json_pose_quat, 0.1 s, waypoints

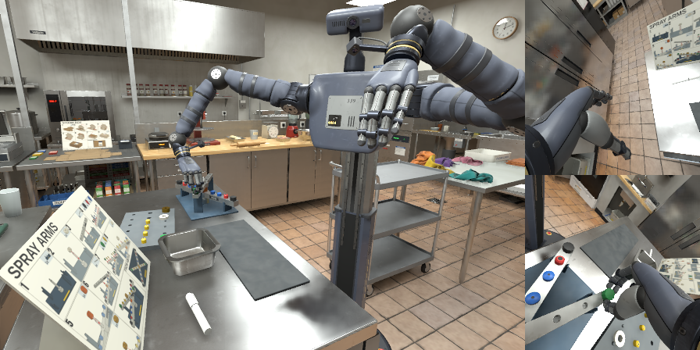R 363 -515 1029, 0 0 -100, 22 98 0, 20, tips 15 29 124, 24 64 125, 6 63 124, -10 40 66, -21 39 59. L 563 237 1328, 0 0 -100, -100 0 0, 96, tips 15 12 123, 21 -106 124, 4 -106 125, -13 -107 122, -28 -104 102. Base. Camera 1100 383 1392, -77 -58 -26, -60 80 1
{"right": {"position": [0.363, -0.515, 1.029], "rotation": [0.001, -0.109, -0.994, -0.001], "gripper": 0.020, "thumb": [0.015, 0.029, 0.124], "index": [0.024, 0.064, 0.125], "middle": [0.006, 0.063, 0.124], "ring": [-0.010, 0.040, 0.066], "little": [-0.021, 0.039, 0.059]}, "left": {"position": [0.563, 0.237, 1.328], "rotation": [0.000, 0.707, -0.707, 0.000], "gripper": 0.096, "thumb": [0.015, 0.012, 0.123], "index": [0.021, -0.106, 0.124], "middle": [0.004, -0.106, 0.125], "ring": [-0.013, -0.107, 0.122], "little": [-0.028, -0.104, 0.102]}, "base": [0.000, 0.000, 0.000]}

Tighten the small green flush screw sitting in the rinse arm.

{"right": {"position": [0.364, -0.515, 1.029], "rotation": [0.000, -0.433, -0.901, -0.002], "gripper": 0.001, "thumb": [0.017, 0.052, 0.116], "index": [0.022, 0.052, 0.121], "middle": [0.005, 0.053, 0.121], "ring": [-0.010, 0.040, 0.062], "little": [-0.020, 0.040, 0.054]}}
